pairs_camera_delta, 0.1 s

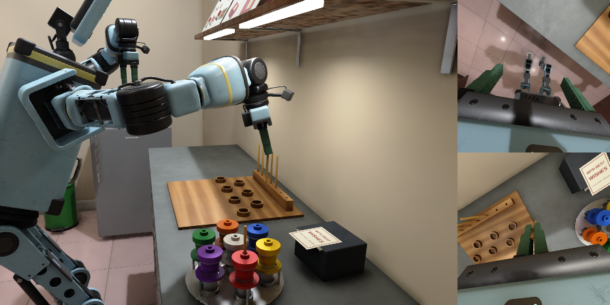R 106 -9 939, 26 93 25, -1 26 -97, 5. L -393 -272 1368, -1 97 25, 57 22 -79, 110. Base. Camera 456, 1 -97 -26

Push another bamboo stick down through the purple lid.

R: position x=-23 y=+10 z=-51 rotation rx=-0.4 ry=+5.4 rz=+1.9 grip=-5 | L: position x=+0 y=+0 z=+0 rotation rx=+0.1 ry=+0.0 rz=+0.0 | base forward=+0 left=+0 turn_left=+0.0
